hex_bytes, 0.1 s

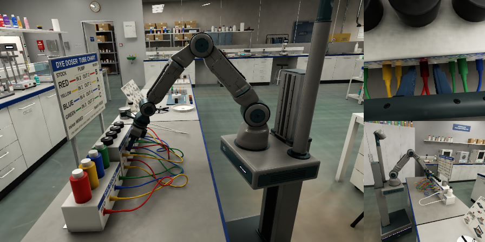R -267 476 928, -46 89 0, -1 0 100, 28. Base. Camera 599, -1 35 94, 100 3 0

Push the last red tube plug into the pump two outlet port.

8067FF7F4800800800BDD800800800
